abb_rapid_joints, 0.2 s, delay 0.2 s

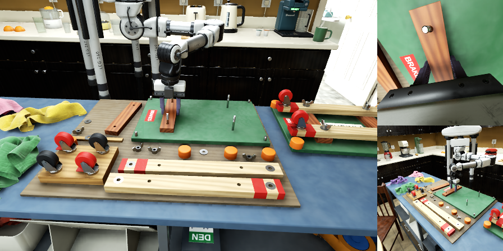R joints -60 89 95 128 94 87 147, 614 -28 842, -1 0 -100, 58 81 -1, 47. Torso joints 616. Base. Camera 1288 -400 1263, -70 47 -54, 55 83 2
MoveAbsJ [-60.0,88.5,94.7,128.2,93.6,87.2,147.3], vmax, fine, tool0;
g_MoveTo 47.2;
Set_torso [616.4];
Set_base [0.0,0.0,0.0];

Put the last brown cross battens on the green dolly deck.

MoveAbsJ [-59.9,88.5,94.6,128.1,93.5,87.2,147.3], vmax, fine, tool0;
g_MoveTo 64.2;
